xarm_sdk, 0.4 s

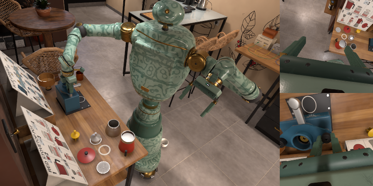R 434 -375 181, 1 1 -100, 24 97 1, 25. L 378 343 463, 62 -22 -75, -29 -96 4, 110. Base. Camera 1052 425 1005, -69 -35 -63, -54 83 14
right.set_servo_cartesian([434.3, -375.2, 181.3, 179.6, 0.2, 165.9])
right.set_gripper_position(189)
left.set_servo_cartesian([377.8, 342.8, 463.4, 176.7, -41.1, -14.9])
left.set_gripper_position(850)
base.move(0.0, 0.0, 0.0)

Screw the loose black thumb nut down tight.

right.set_servo_cartesian([433.3, -374.7, 180.9, 179.4, -0.4, 110.8])
right.set_gripper_position(0)
left.set_servo_cartesian([377.6, 342.7, 463.4, 176.7, -41.1, -14.9])
